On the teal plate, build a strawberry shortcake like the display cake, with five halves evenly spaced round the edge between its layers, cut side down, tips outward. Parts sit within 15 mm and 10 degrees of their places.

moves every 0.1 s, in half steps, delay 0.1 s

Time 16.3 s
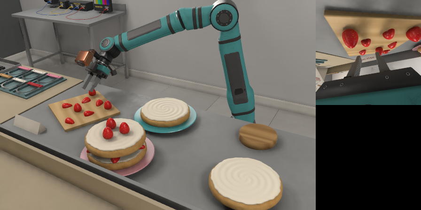C529 R407660585452566442577500436042

R490544485
R488548486
R492544488500498500500
R496540493
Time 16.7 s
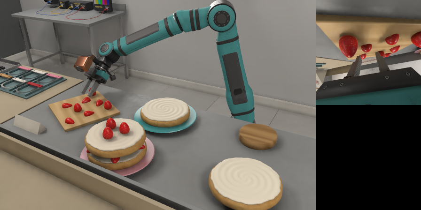C529 R405668583452566442577500437042

R501526497
hold
R503502501
hold
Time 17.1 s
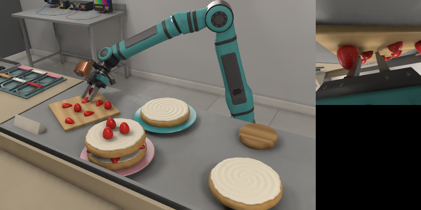C529 R405671582452566441578500437042

hold
R503496501500500500497
R503496501500500500496
hold
R501496502498500501497
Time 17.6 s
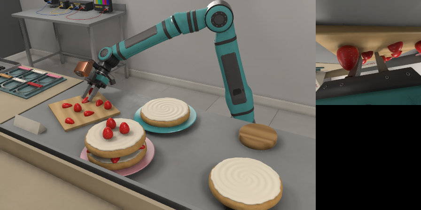C529 R405671582452566442578500437038

hold
R501498502500500500497
R503498501
R503498501500500500497
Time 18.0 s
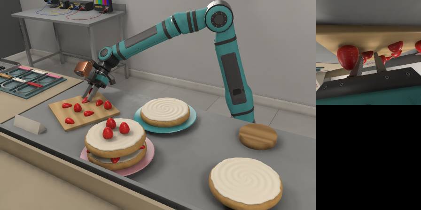C529 R405671582452565441578500437032

hold
hold
R503488501
R503472501
R503456501
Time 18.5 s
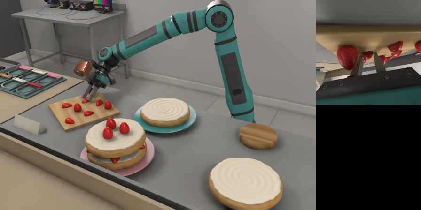C529 R405670582452565441578500437030

R503450501
R503456501
hold
hold
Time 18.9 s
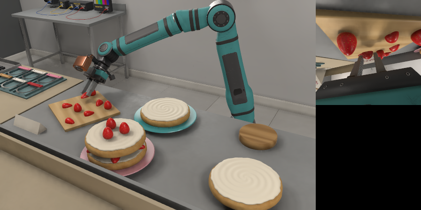C529 R405664582452565441578500437030

hold
hold
R521484488500504500500
R540472473500508500500
R571462454500514500500
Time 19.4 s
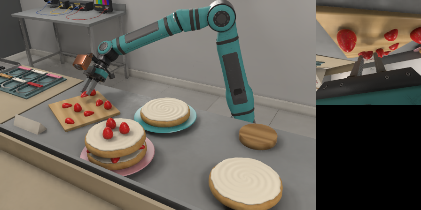C529 R406663582452566442577500436030

R591458439500518500500
R607462431500520500500
R613464426500522500500
R615468425500522500500
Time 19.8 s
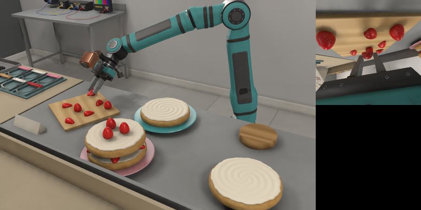C529 R419657572447566447571500429030

R616472424500522500500
R616476424498522501500
R618478423498522501500
R618482423498524501500
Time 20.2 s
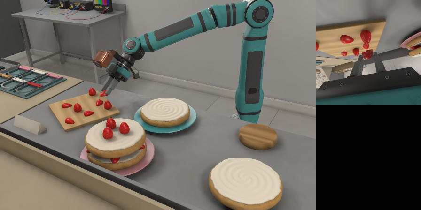C529 R437653560441566453562500421030

R618486423500524500500
R618490423500522500500
R618492423500522500500
R616496424498522501500
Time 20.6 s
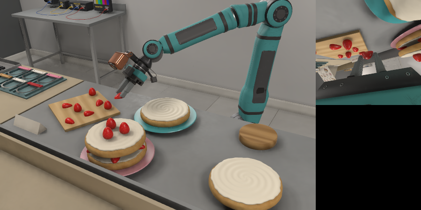C529 R455651548435566462551500414030

R613500426498522501500
R607514431498520501500
R595530439498518501500
R568544457
